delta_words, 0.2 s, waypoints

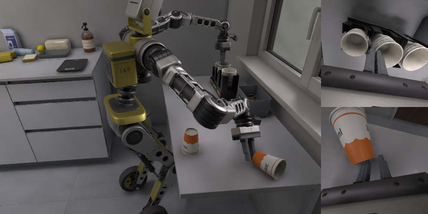R 331 659 694, 10 74 -66, -88 -24 -41, 20. L 362 519 1384, 2 99 -15, 11 -15 -98, 4. Base. Camera 1431, -2 51 86, 100 4 0

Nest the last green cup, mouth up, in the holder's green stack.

R right 0 tipaway 0 close 20 L left 1 away 1 open 10 B500500500
